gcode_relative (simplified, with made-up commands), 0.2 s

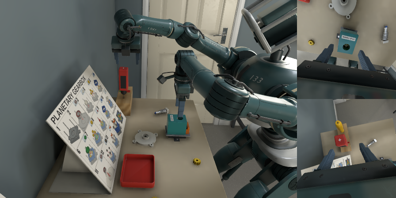R 577 -170 276, -4 -50 -87, -100 7 1, 74. L 370 -7 130, 0 0 -100, -11 -99 0, 74. Base. Camera 577 743 576, -9 -88 -47, -100 9 3

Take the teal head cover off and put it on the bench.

T2 G91 G1 X4.7 Y-2.1 Z-28.4
